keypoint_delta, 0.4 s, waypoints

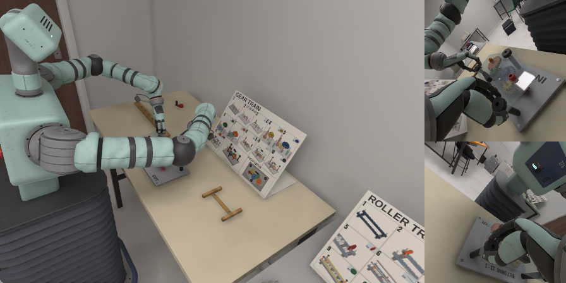R -76 711 872, 0 100 0, -96 0 -28, 22, tips 14 22 104, 20 56 105, 5 57 104. L -195 713 1047, -1 100 2, -49 -2 87, 27, tips 14 -20 103, 21 -59 105, 4 -60 105. Base. Camera 807, 4 59 81, 100 -7 0

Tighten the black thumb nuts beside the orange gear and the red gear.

R500499500485500497515500505t501529488i498484495m499487495 L498500501483501467519499527t500500501i500500500m500500500 B500500500
